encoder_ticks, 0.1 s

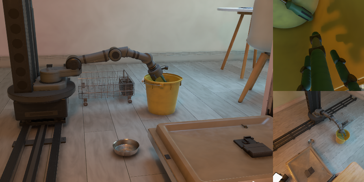R joints -11 11 71 36 -1 45 139, 894 77 170, 56 13 -82, -37 92 -11, 56. Torso joints 13. Base. Camera 261 -1894 808, 19 93 -31, 98 -20 1
1918,2168,2859,2460,2038,2562,3630,56,13,0,0,2048

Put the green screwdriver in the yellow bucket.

1920,2166,2791,2469,2005,2634,3626,56,13,0,0,2048
